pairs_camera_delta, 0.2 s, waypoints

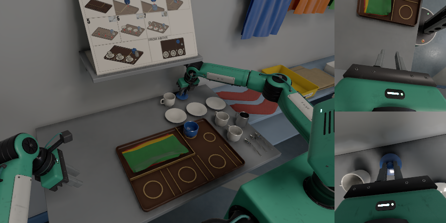R 88 -105 1263, -23 50 83, 88 -26 40, 19. L -275 202 681, 36 53 77, 47 61 -64, 30. Base. Camera 774, 8 -75 -65

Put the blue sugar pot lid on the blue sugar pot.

R: position x=+2 y=-9 z=-13 grip=-3 | L: position x=+0 y=+0 z=+0 | base forward=+0 left=+0 turn_left=+0.0
